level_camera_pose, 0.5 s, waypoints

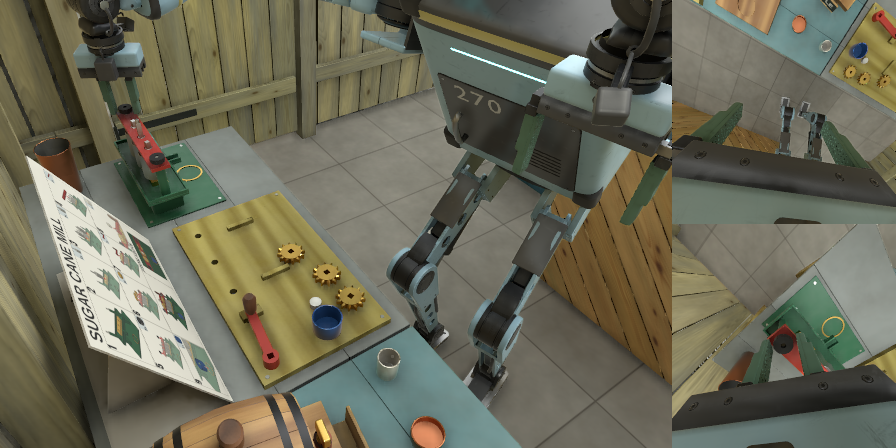R -407 518 903, 1 100 0, 100 -1 9, 34. L 261 326 426, 0 100 0, -73 0 68, 110. Base. Camera 641, 2 67 74, 100 -2 0
R398629476501600500600499509034 L565581357500600500427500568110 B500500500

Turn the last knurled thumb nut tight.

R398629476500600500535500594034
